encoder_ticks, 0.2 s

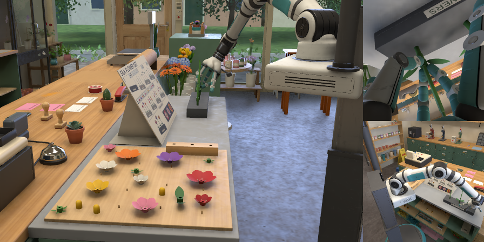R joints 40 62 69 42 53 -106, 664 -338 93, 40 36 -84, 67 51 54, 11, tips 0 -12 145, 104 -34 137, 8 11 146, -8 11 145, -97 -31 140. Torso joints 822. Base. Camera -220 1408 484, 47 -83 -29, -87 -50 1
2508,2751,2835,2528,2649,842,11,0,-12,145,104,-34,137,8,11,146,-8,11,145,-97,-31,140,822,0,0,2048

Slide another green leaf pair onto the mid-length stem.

2509,2768,2803,2511,2681,826,0,1,-10,144,104,-34,137,6,9,145,-7,9,144,-97,-31,140,822,0,0,2048
